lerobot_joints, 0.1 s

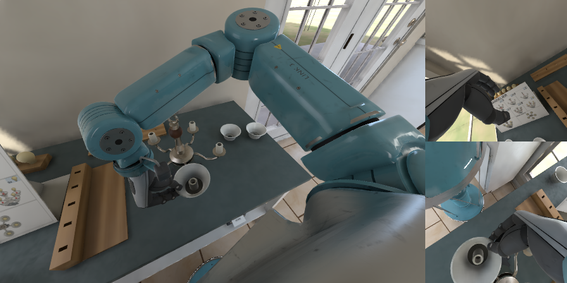R joints 119 16 -104 115 105 -78 6, 351 -68 161, -5 -64 -77, -3 77 -64, 0, tips 16 37 124, 22 51 125, 4 50 126. L joints 151 42 -93 63 96 -99 22, 539 329 549, 0 0 -100, -100 0 0, 50, tips 15 -14 125, 21 -79 125, 4 -80 126. Torso joints 224. Base. Head -37 47. Camera 167 -48 517, 54 -41 -73, -61 -79 0
{"right_j1.pos": 118.8, "right_j2.pos": 15.9, "right_j3.pos": -103.7, "right_j4.pos": 115.4, "right_j5.pos": 105.1, "right_j6.pos": -77.7, "right_j7.pos": 5.6, "right_grip.pos": 0, "right_thumb_x.pos": 15.6, "right_thumb_y.pos": 37.4, "right_thumb_z.pos": 124.2, "right_index_x.pos": 21.6, "right_index_y.pos": 50.8, "right_index_z.pos": 125.2, "right_middle_x.pos": 4.3, "right_middle_y.pos": 50.5, "right_middle_z.pos": 125.6, "left_j1.pos": 151.1, "left_j2.pos": 41.8, "left_j3.pos": -92.5, "left_j4.pos": 63.5, "left_j5.pos": 95.8, "left_j6.pos": -99.2, "left_j7.pos": 21.6, "left_grip.pos": 52, "left_thumb_x.pos": 14.8, "left_thumb_y.pos": -14.1, "left_thumb_z.pos": 124.5, "left_index_x.pos": 21.5, "left_index_y.pos": -79.2, "left_index_z.pos": 125.1, "left_middle_x.pos": 3.7, "left_middle_y.pos": -79.6, "left_middle_z.pos": 125.5, "t1.pos": 223.7, "forward.pos": 0.0, "left.pos": 0.0, "turn_left.pos": 0.0, "pan.pos": -37.5, "tilt.pos": 47.0}

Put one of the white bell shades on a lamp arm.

{"right_j1.pos": 119.0, "right_j2.pos": 15.9, "right_j3.pos": -103.9, "right_j4.pos": 115.7, "right_j5.pos": 104.8, "right_j6.pos": -77.8, "right_j7.pos": 5.9, "right_grip.pos": 0, "right_thumb_x.pos": 15.6, "right_thumb_y.pos": 36.4, "right_thumb_z.pos": 124.2, "right_index_x.pos": 21.6, "right_index_y.pos": 51.8, "right_index_z.pos": 125.2, "right_middle_x.pos": 4.3, "right_middle_y.pos": 51.5, "right_middle_z.pos": 125.6, "left_j1.pos": 151.2, "left_j2.pos": 41.8, "left_j3.pos": -92.5, "left_j4.pos": 63.4, "left_j5.pos": 95.8, "left_j6.pos": -99.2, "left_j7.pos": 21.6, "left_grip.pos": 52, "left_thumb_x.pos": 14.7, "left_thumb_y.pos": -14.2, "left_thumb_z.pos": 124.5, "left_index_x.pos": 21.4, "left_index_y.pos": -79.3, "left_index_z.pos": 125.0, "left_middle_x.pos": 3.7, "left_middle_y.pos": -79.6, "left_middle_z.pos": 125.5, "t1.pos": 223.6, "forward.pos": 0.0, "left.pos": 0.0, "turn_left.pos": 0.0, "pan.pos": -37.4, "tilt.pos": 47.0}
